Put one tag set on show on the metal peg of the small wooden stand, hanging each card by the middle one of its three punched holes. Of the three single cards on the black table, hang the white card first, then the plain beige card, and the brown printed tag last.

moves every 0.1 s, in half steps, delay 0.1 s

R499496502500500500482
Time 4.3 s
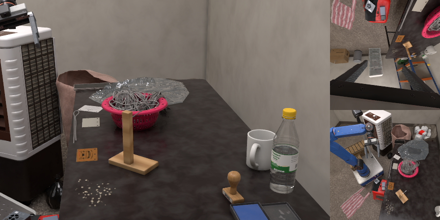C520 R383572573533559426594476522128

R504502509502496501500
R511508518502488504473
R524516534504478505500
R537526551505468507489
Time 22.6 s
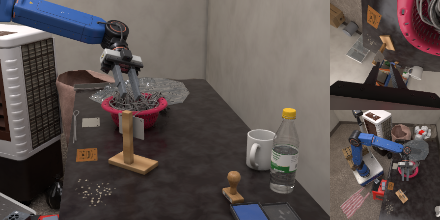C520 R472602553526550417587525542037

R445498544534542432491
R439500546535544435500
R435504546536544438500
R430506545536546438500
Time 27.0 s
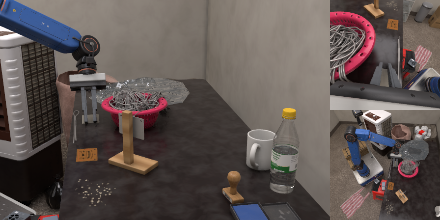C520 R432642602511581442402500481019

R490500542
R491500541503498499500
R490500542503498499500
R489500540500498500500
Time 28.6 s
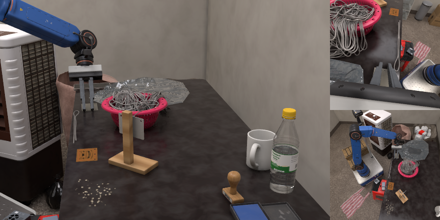C520 R423642636512580442402499479020

R498498503
R500496496
R500490493
R499484495500498500500
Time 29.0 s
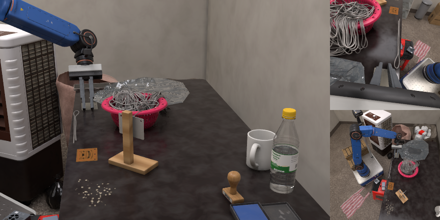C520 R423642637512581442402500479020

R499476502500494500500
R500472507500486500500
R504480509500474500500
R507490508500466500500
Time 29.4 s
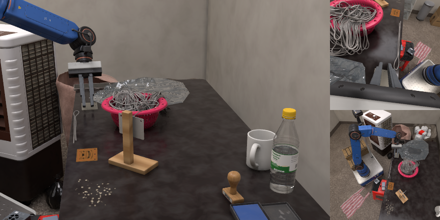C520 R423638637515581443403499475020

R508494509500462500500
R509494512501462498503
R506496513501462498500
R506496513500460500500
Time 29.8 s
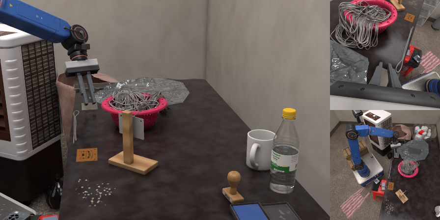C520 R425637639529581449413499450020

R506494513502460501500
R506494513502462501504
R506494513500462500500
R506496513500460500500
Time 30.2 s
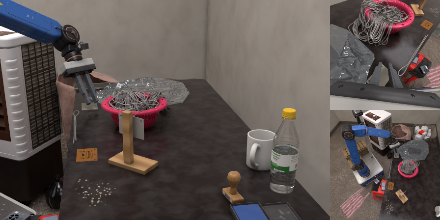C520 R427637642541581459431499428024

R506496513503460499500
R504496514503462499500
R504494514500462500500
R504496514500460500503
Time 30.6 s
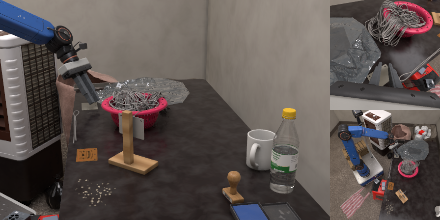C520 R429637645551582473455499411024

R505496515500460500500
R503494515500462500504
R503496515502462501500
R504494514503462499500
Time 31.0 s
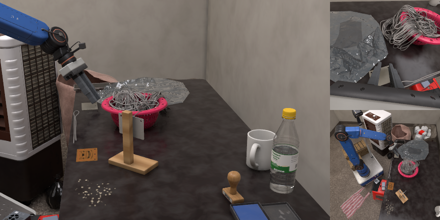C520 R430637648556582489482499402028

R503494515501460498500
R501496514500462500500
R500496512500470500500
R500496507500478500500
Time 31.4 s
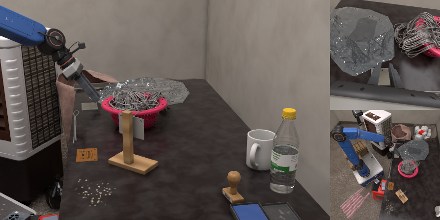C520 R431637651557582506511500401028

R499494506
R499496502500496500500
hold
hold
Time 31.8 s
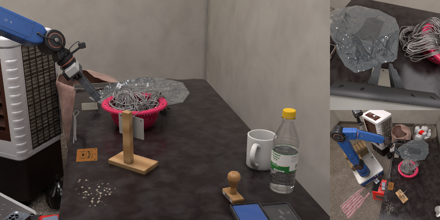C520 R431636652556582511521500402028

hold
hold
hold
R499498502
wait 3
R502504501
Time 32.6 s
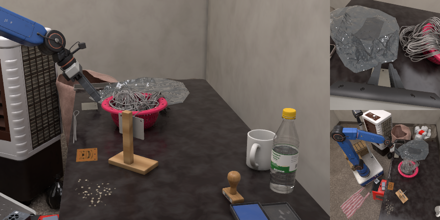C520 R431637652556582512521500402028

R503512502
R505520503
R505522503
R503516502
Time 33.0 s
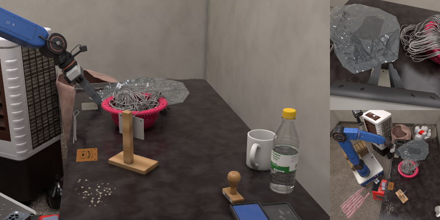C520 R432640652556582512521500402028

R500508500
R496502500
R492500498
R486500497
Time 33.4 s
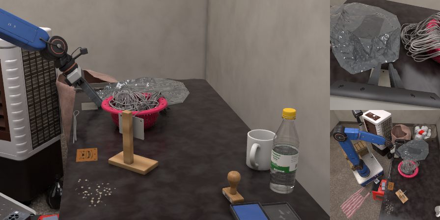C520 R433642653557582512521500402027

R478500494
R471500495501502503500
R467500493501504503500
R465500494499504502500
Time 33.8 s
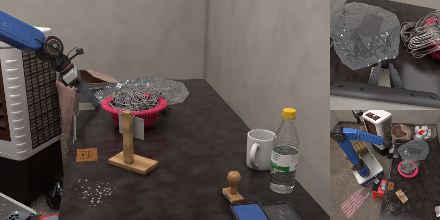C520 R429642651557581512520500402028

R465500494499504502500
R466500495500504500500
R471500495500504500500
R480502498
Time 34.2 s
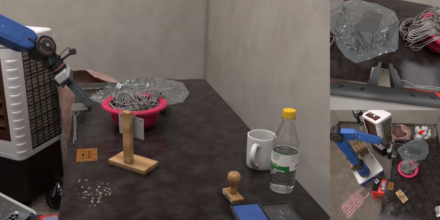C520 R422642650557582510517500401028

R487500499
R495500501
R503498502
R503492502
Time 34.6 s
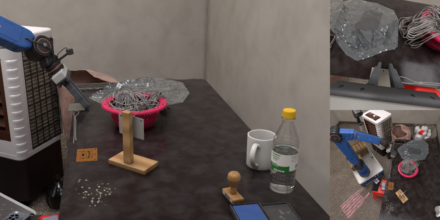C520 R420642650557582509516500401028

R502486501500500504512
R497480498497500514500
R489476499496500523536
R484484500494500531500
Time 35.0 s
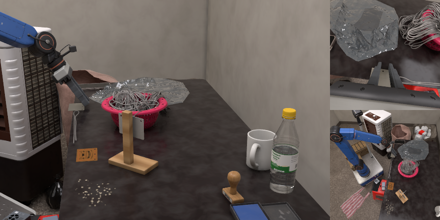C520 R420639649551586508516500401028

R484492500493500537540
R483496502493500540523
R483498502493500540531
R484498500493500540500
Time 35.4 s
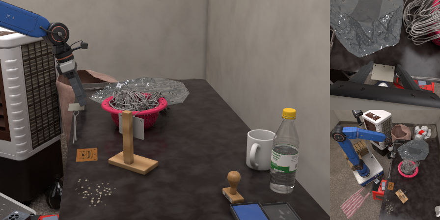C520 R416638649527596504516500401101

R484498500492500542500
R482498499492500542500
R479500497493500540500
R474498497493500540500
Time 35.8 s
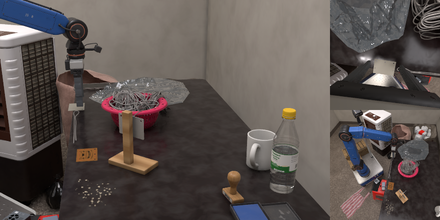C520 R413638649497600500516500401106

R472498496492500539500
R472498496492500539500
R472498496492500542500
R472496496492500542500
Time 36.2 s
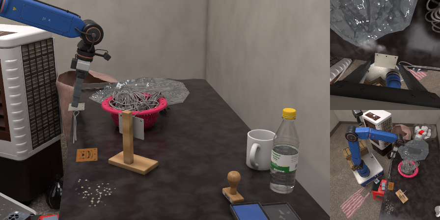C520 R407638649469595495516500401106

R473496498492500539500
R476494498494500531500
R483494497496500523500
R490496497498500512500
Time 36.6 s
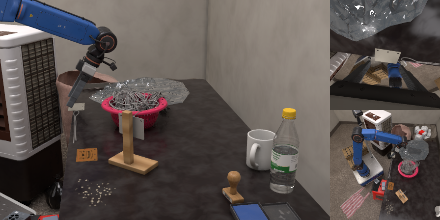C520 R403638648447584491516500401106

hold
hold
R496502500
R494510499
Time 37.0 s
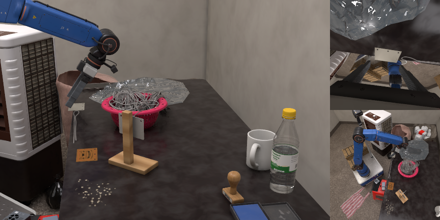C520 R402638648444582491516500401106

R494520499
R495526497
R497522498
R498514499500502500500
